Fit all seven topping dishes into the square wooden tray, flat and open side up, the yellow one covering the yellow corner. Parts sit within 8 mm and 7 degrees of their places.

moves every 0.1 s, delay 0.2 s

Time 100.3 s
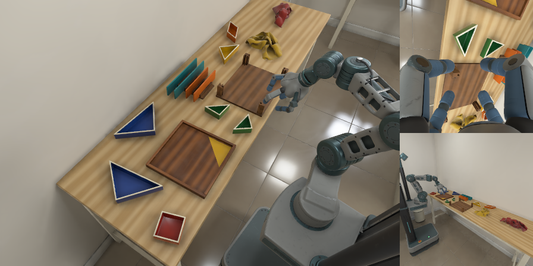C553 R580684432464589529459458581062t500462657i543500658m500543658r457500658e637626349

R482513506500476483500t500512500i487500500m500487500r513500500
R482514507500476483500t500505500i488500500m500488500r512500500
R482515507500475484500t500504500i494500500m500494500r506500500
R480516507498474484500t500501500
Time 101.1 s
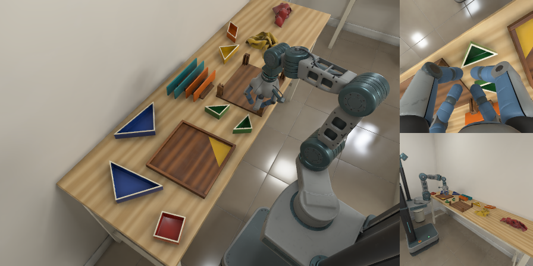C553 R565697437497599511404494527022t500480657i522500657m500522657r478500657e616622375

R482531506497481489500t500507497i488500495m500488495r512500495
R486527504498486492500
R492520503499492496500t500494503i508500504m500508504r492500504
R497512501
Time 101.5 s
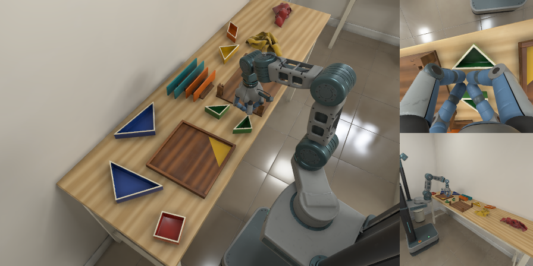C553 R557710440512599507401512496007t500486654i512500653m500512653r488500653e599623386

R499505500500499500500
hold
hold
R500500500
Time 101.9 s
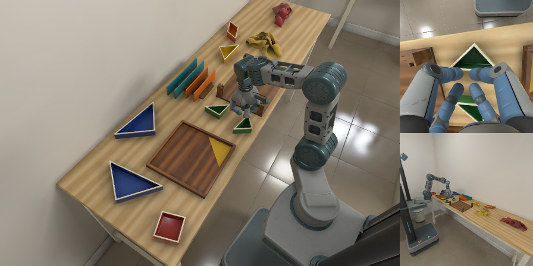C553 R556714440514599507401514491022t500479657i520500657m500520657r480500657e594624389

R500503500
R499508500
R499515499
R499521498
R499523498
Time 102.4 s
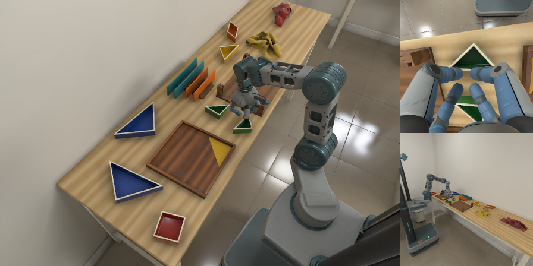C553 R555716440513599507401514491023t500479658i521500657m500521657r479500657e594625389

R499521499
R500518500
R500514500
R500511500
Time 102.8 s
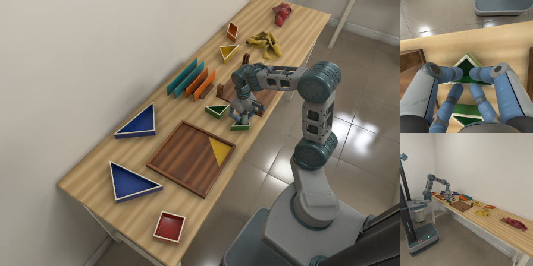C553 R555726440514599507401514491023t500479658i521500657m500521657r479500657e591626392

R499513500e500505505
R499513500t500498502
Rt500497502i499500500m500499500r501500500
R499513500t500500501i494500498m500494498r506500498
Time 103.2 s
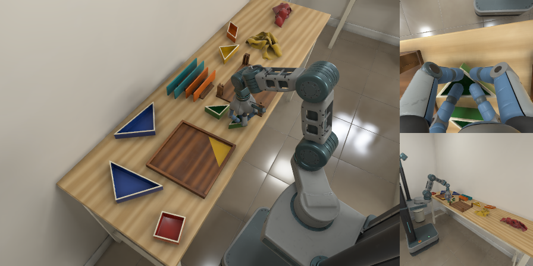C553 R555726440514599507401515492022t500480656i521500657m500521657r479500657e590627392

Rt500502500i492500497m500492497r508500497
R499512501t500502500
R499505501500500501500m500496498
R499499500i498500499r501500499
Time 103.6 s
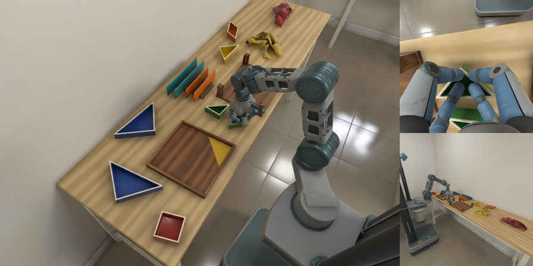C553 R555727440515599507402516492018t500480655i517500656m500518656r483500656e590627393

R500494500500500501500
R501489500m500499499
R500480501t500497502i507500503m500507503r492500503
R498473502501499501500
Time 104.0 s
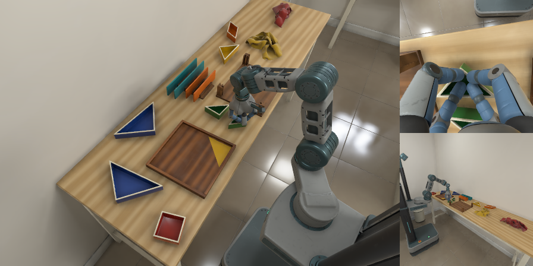C553 R555726440515599507402516492013t500482656i514500655m500514654r487500654e591627392

R496476504501497501500
R497488504
hold
Ri501500500
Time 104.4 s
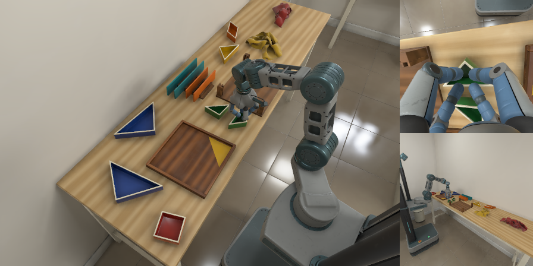C553 R554716441514599508402515490022t500479657i520500657m500520657r480500657e593625389

hold
R499500501
R497500504501498501500
R494500508501496501500
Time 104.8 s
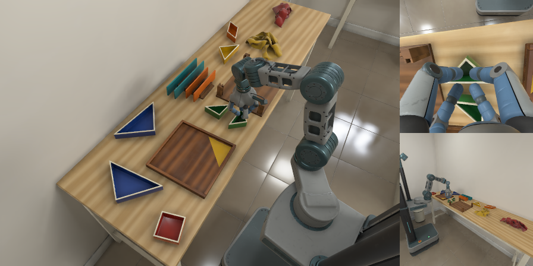C553 R554716441514599508402515490023t500479657i521500657m500521657r479500657e593625390

R490502513499493501500
R488504515498492500500
R491507511499494499500
R496507505
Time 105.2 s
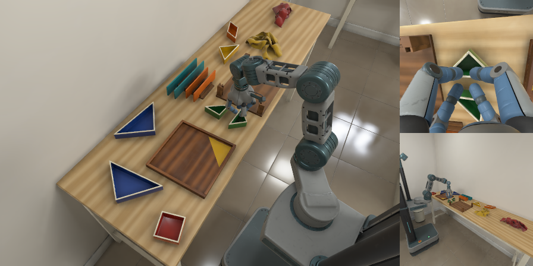C553 R551716445512599509402513482023t500479657i521500657m500521657r479500657e591626392

R498505501
R500502500500500500500
hold
hold
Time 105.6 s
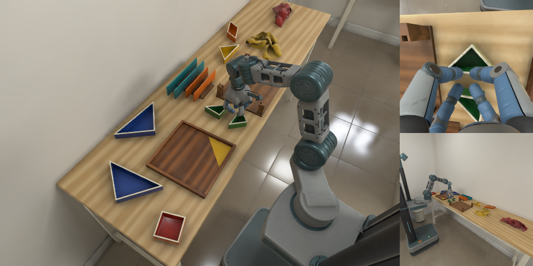C553 R549719447513599509403514479023t500479657i521500657m500521657r479500657e587628394

R499503500
R499508500
R499515501
R500519501
R500519500
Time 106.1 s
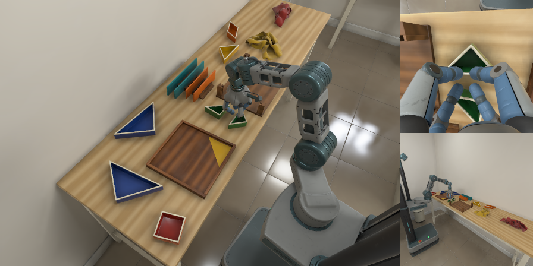C553 R549721447513599509403514479023t500479657i521500657m500521657r479500657e587628395

R500516500
R500511500
R500508500
hold
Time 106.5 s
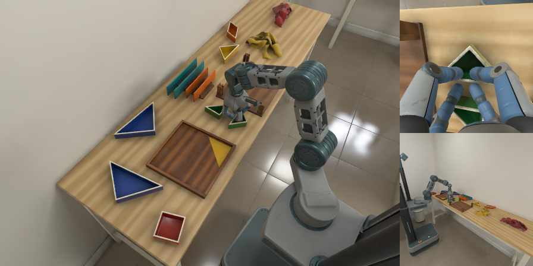C553 R549728448513599508403514479023t500479657i521500657m500521657r479500657e585630397

hold
R500500500
hold
Rt500505500i495500500m500495500r504500500
hold
Rt500505500i495500500r504500500
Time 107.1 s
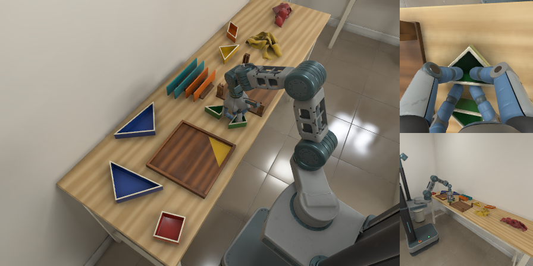C553 R549730448513599509403514479023t500479657i521500657m500521657r479500657e584630398

Rt500505500i495500500m500495500r504500500
Rt500505500i495500500m500495500r504500500
Rt500501500i497500500m500500499r504500501
Rt500505497i493500496m500493496r506500497
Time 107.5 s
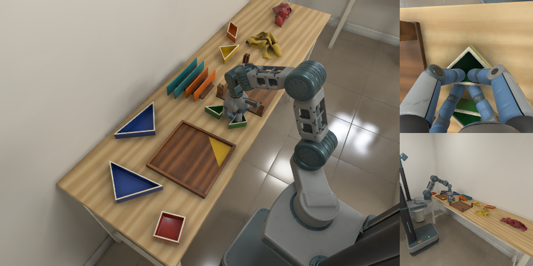C553 R549730448513599509403514479013t500484658i516500658m500516658r483500657e584630398

Rt500513492i481500488m500480488r518500489
Rt500521487i470500479m500470480r529500480
Rt500521487i469500478m500468478r531500478
R500499500r529500479
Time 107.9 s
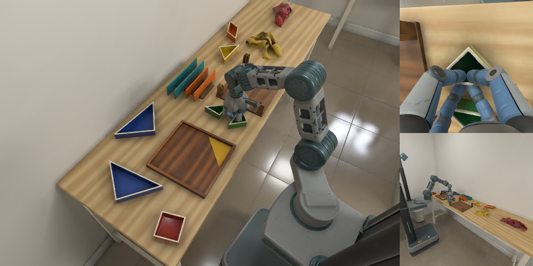C553 R549730448513599509403514479009t500487657i513500657m500514657r486500657e584630398

R500494500
R500486499500501500500
R498473496500504500500
R495465492500508500500
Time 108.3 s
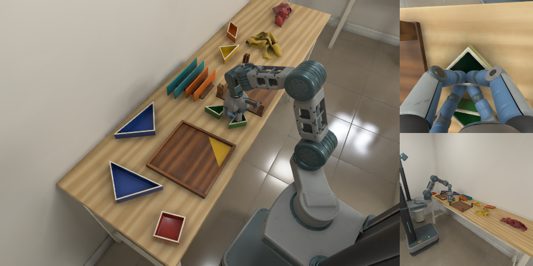C553 R549729448513599509403514479006t500488656i512500656m500513656r487500656e585630397

R490467485500517500500
R487476479499525500500
R485485478499529500500
R486491478500530500500
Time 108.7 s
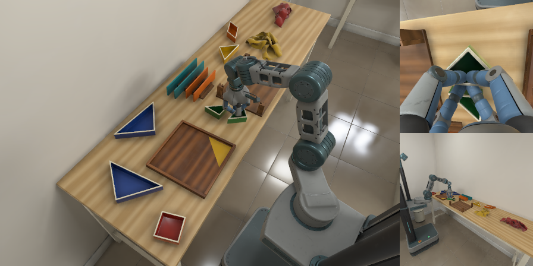C553 R547717444513599507401514492006t500488656i512500656m500513656r487500656e586627393

R487495479500530499500
R487497480499530499500
R488498482499530500500
R489499482500530500500e500500499
